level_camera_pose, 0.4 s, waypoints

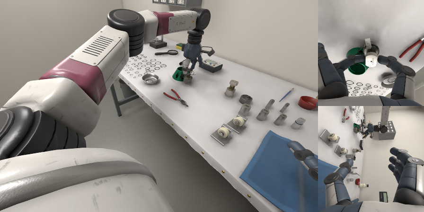R 278 185 144, -14 6 99, -1 -100 6, 90, tips 0 -54 145, 23 53 146, 0 53 147, -23 53 147. L 154 323 622, 0 100 0, -58 0 -82, 26, tips 0 24 129, 23 -103 129, 0 -20 131, -23 -102 130. Camera 384, 0 66 75, 100 0 0
R569546286486506599499400506090t500500500i500500500m500500500r500500500 L539581405500600500442500418026t500500500i500500500m500500500r500500500

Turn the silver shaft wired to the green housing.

R569546286485506599499400506090i500500501m500500501 L539581405500600500443500418008t500497499i500501501m500505499r500499499
